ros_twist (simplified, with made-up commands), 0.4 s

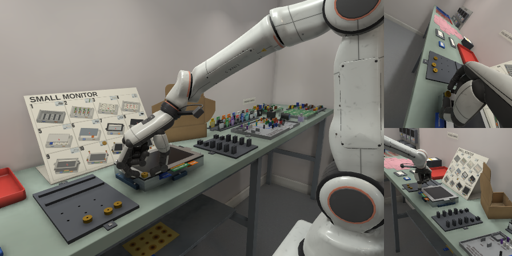R 525 188 42, 4 4 -100, 42 91 6, 12, tips 24 43 155, 25 91 156, 9 62 105, -14 57 94, -31 55 85. Base. Camera 11 531 339, 66 -71 -25, -73 -68 -2

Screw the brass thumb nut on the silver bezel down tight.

twist: {linear: {x: 0.002, y: 0.002, z: -0.001}, angular: {x: 0.00, y: 0.02, z: 1.01}}
gripper: {position: 0.004}
thumb: {thumb_x: 0.000, thumb_y: 0.013, thumb_z: 0.000}
index: {index_x: 0.003, index_y: -0.018, index_z: 0.000}
middle: {middle_x: 0.000, middle_y: 0.000, middle_z: 0.000}
ring: {ring_x: 0.000, ring_y: 0.000, ring_z: 0.000}
little: {little_x: 0.000, little_y: 0.000, little_z: 0.000}
cmd_vel: {linear: {x: 0.000, y: 0.000}, angular: {z: 0.000}}
